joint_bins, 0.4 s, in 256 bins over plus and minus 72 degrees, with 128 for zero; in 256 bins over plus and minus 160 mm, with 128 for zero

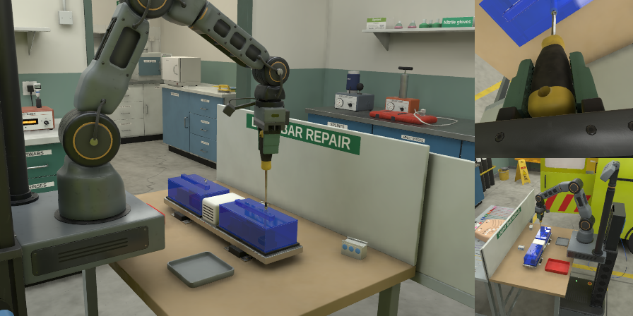R joints 10 18 106 0 56 -168, 484 -73 269, 0 0 -100, 38 93 0, 33. Torso joints 581. Base. Camera -241 -951 513, 57 79 -23, 81 -58 2

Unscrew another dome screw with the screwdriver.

128 127 127 128 130 128 44 128 128 128 128
